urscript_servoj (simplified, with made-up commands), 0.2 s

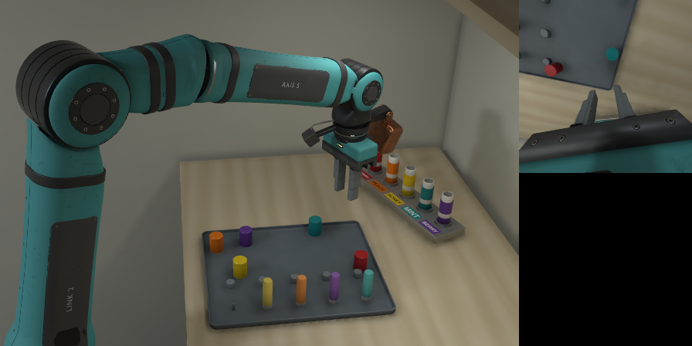R joints -46 7 101 0 71 6, 519 471 107, 0 0 -100, -64 77 0, 31. Camera 486 -692 823, -10 86 -51, 99 12 0
servoj([-0.7985, 0.1253, 1.7677, 0.0024, 1.2437, 0.0984])
rq_move(183)

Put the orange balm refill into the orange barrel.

servoj([-0.7459, 0.0278, 1.8927, -0.0007, 1.2202, 0.0463])
